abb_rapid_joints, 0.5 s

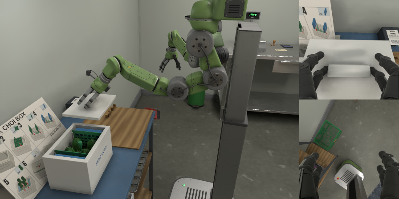R joints 46 -32 89 58 131 133 -135, 361 -486 187, 10 -11 -99, -77 -64 -1, 126, tips 18 -74 147, 18 74 147, -18 74 147, -18 -74 147. L joints 8 -28 82 62 28 -90 115, 610 268 241, 65 7 -76, 12 -99 0, 111, tips 18 64 146, 18 -63 147, -18 -55 147, -18 56 147. Torso joints 813. Base. Camera -26 1199 759, 28 -86 -44, -95 -31 -1
T_ROB_R: MoveAbsJ [45.9,-32.3,88.8,57.5,130.8,133.4,-134.8], vmax, fine, tool0;
T_ROB_R: g_MoveTo 126.1;
T_ROB_R: Set_thumb [18.4,-73.9,146.7];
T_ROB_R: Set_index [18.4,73.7,146.7];
T_ROB_R: Set_middle [-18.4,73.7,146.7];
T_ROB_R: Set_ring [-18.4,-73.7,146.7];
T_ROB_L: MoveAbsJ [8.1,-27.6,81.9,61.6,27.5,-89.7,115.3], vmax, fine, tool0;
T_ROB_L: g_MoveTo 111.3;
T_ROB_L: Set_thumb [18.0,64.2,146.3];
T_ROB_L: Set_index [18.4,-63.1,147.0];
T_ROB_L: Set_middle [-18.4,-55.0,147.0];
T_ROB_L: Set_ring [-18.4,55.7,146.6];
Set_torso [813.4];
Set_base [0.0,0.0,0.0];

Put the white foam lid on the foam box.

T_ROB_R: MoveAbsJ [45.9,-32.3,88.8,57.5,130.8,133.4,-134.7], vmax, fine, tool0;
T_ROB_R: Set_index [18.4,73.6,146.7];
T_ROB_L: MoveAbsJ [26.9,-29.3,86.0,62.3,42.1,-96.3,101.9], vmax, fine, tool0;
T_ROB_L: g_MoveTo 111.7;
T_ROB_L: Set_thumb [18.1,64.2,146.2];
T_ROB_L: Set_index [18.4,-63.5,147.0];
T_ROB_L: Set_middle [-18.4,-51.6,147.4];
T_ROB_L: Set_ring [-18.4,52.2,147.0];
Set_base [0.2,0.1,0.0];
